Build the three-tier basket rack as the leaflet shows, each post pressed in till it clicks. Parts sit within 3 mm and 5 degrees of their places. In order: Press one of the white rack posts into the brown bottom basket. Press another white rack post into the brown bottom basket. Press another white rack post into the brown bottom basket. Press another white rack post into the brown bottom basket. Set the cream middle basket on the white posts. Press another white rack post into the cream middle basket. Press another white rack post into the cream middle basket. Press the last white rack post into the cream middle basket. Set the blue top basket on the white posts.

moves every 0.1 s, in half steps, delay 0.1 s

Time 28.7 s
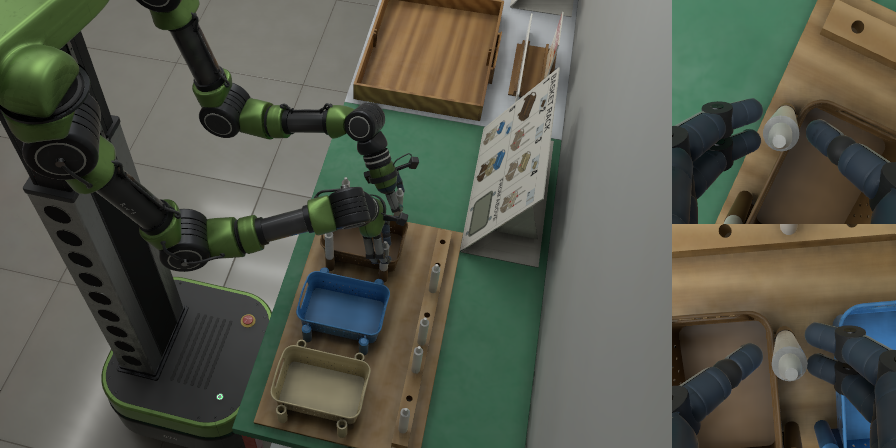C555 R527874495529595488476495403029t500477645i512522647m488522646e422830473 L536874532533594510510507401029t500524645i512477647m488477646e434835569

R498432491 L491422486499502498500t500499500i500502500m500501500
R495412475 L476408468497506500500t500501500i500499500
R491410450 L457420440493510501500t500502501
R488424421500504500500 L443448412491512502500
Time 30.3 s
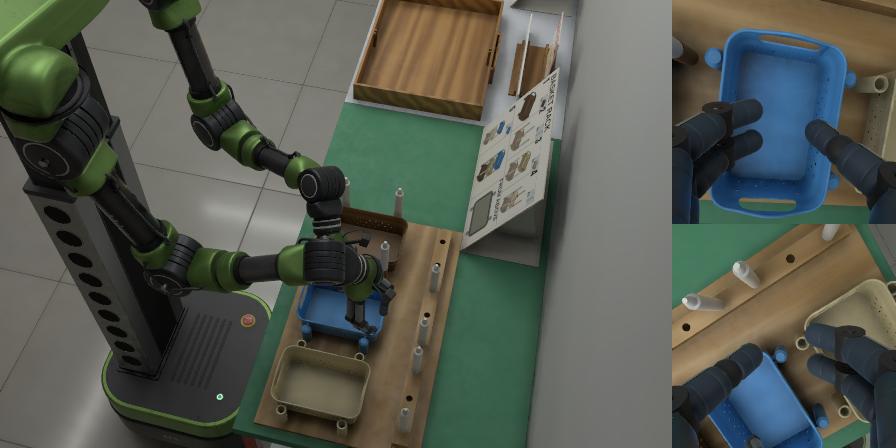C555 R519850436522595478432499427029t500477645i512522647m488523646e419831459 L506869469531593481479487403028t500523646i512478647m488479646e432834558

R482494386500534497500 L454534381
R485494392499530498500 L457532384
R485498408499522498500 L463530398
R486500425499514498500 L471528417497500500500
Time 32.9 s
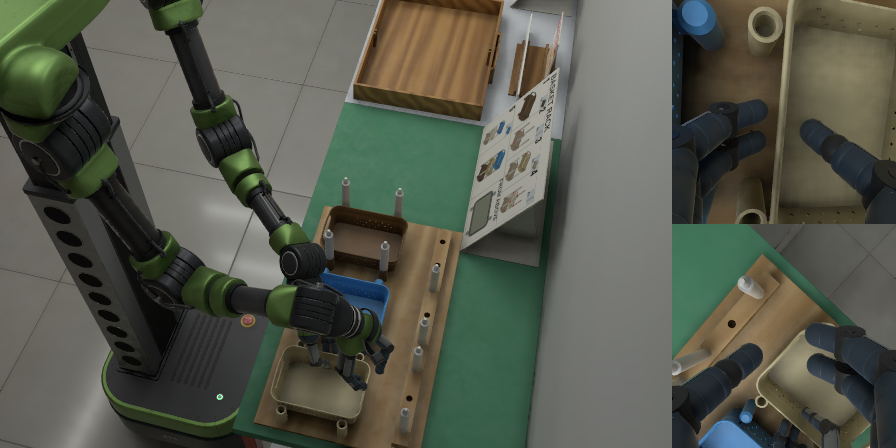C555 R516849407518595473416500446029t500477645i512522647m488523646e420830450 L495891437529593478475485404020t500519646i512482647m488482646e437827539

Lt500495500i500505500m500504500
Lt500495500i500505500m500504500
Lt500495500i500505500m500504500
Lt500495500i500505500m500504500
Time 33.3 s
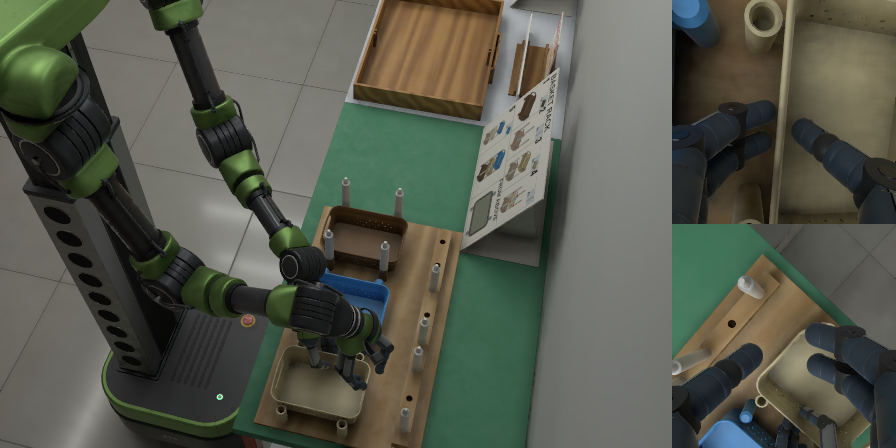C555 R516849407518595473416500446029t500477645i512522647m488523646e420830450 L495893437529593477475484404010t500513646i512487647m488486646e437827538

Lt500495500i500505500m500504500
Lt500495500i500505500m500504500
Lt500499500i500501500m500504501
Lm500505500
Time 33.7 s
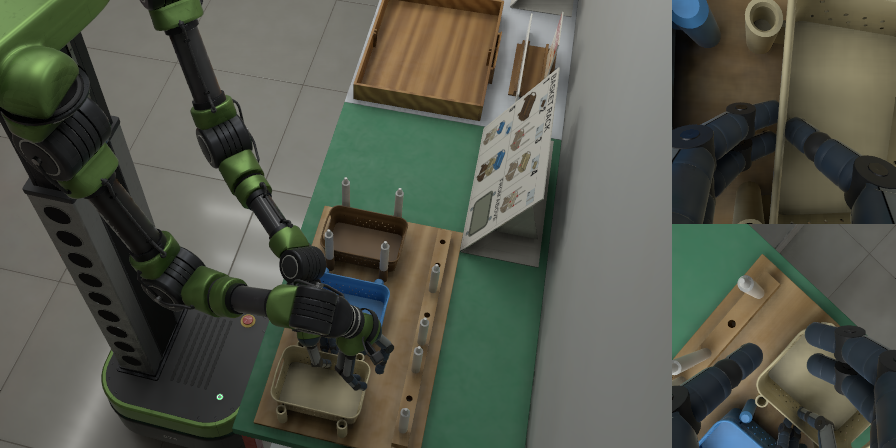C555 R516849407518595473416500446029t500477645i512522647m488523646e420830450 L495893437529593477475484404001t500508646i512491647m488490646e437827538

Lt500489495i500509496m500507497
Lt500478488i500517492m500513493
Lt500471481i500523488m500519488
L500492503t500473482
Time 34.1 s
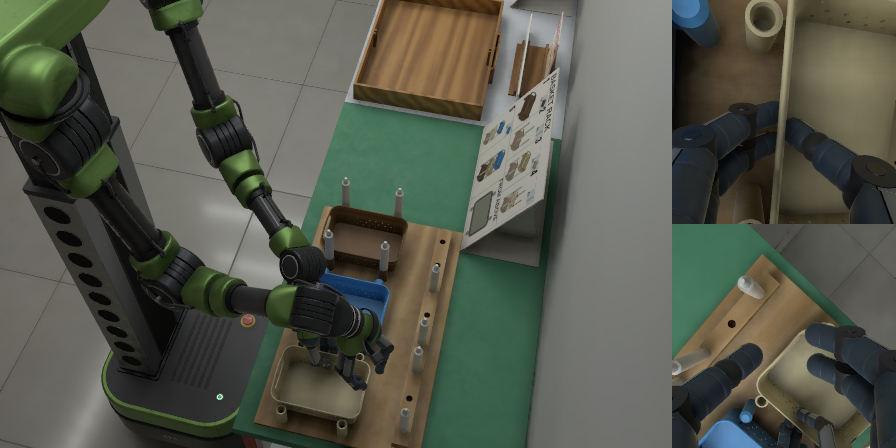C555 R516849407518595473416500446029t500477645i512522647m488523646e420830450 L495893437529593477475484404000t500506645i512492647m488492646e437827538

L500468503t500474483m500520489
L501438504t500475484
L507408518
L514390535
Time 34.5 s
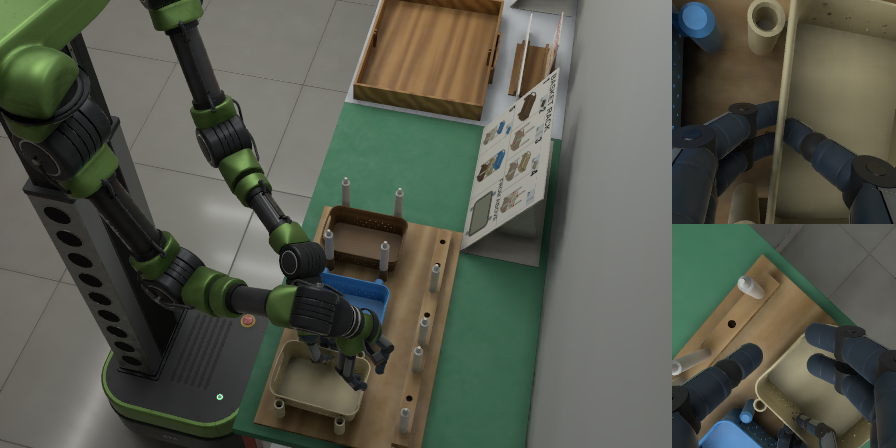C555 R516849407518595473416500446029t500477645i512522647m488523646e420830450 L495887437529593477475484404000t500506644i512492647m488492646e437828539

L523392562
L529404583
L530418600
L531428610
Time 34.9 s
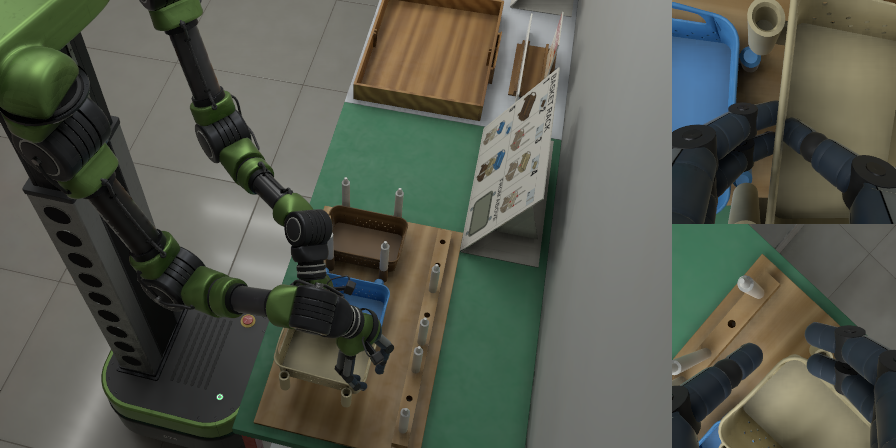C555 R516849407518595473416501446029t500477645i512522647m488523646e420830450 L499870447529593477475484404000t500506644i512492647m488492646e436830545

L530436616
L530440619
L528444620500500500500
L528448623
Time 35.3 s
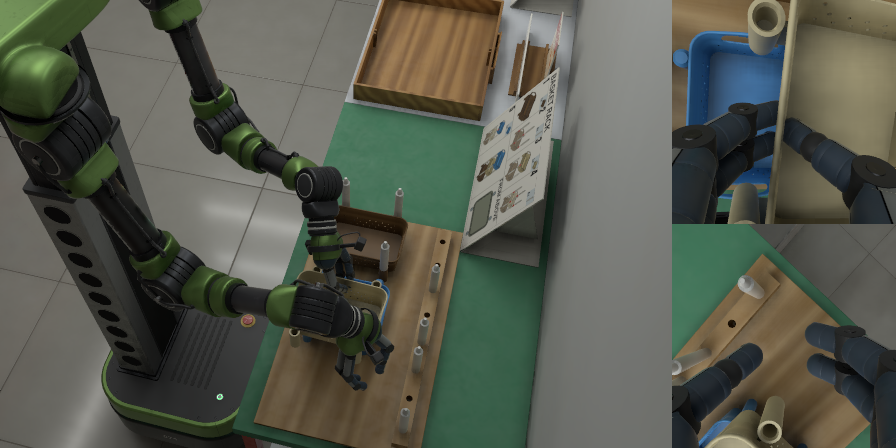C555 R516849407518595473416500446029t500477645i512522647m488523646e420830450 L504859466529593477475484404000t500506644i512492647m488492646e434833554

L527452624
L528454626
L528456626
L528458626
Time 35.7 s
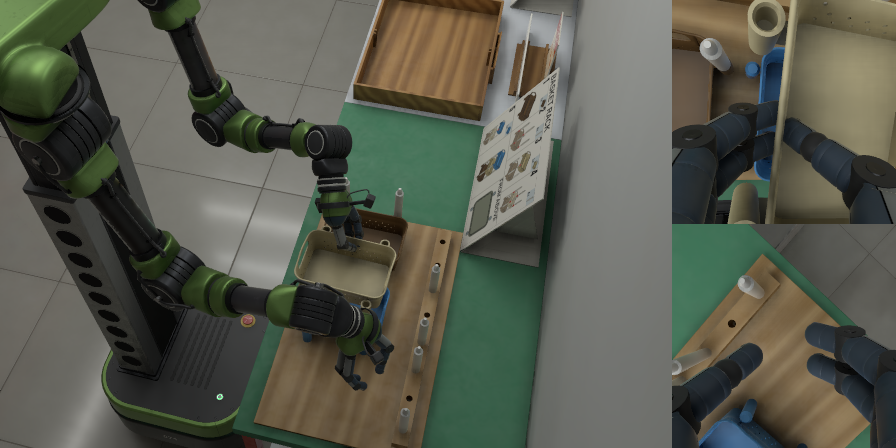C555 R516849407518595473416501446029t500477645i512522647m488523646e420830450 L509851487530593477475484404000t500506644i512492647m488492646e432835562

L526464627
L528468629
L526474630
L526482630
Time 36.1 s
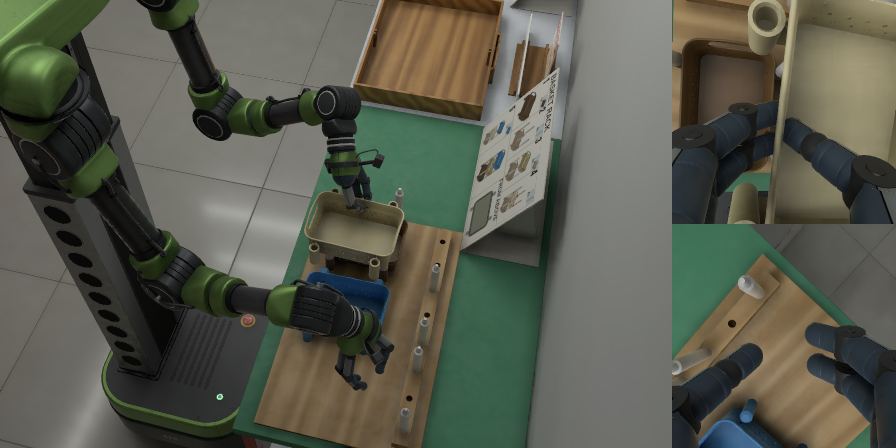C555 R516849407518595473416500446029t500477645i512522647m488523646e420830450 L514845508530593477475484404000t500506644i512492647m488492646e431836567

L524496624
L522514612
L516532584
L508544553
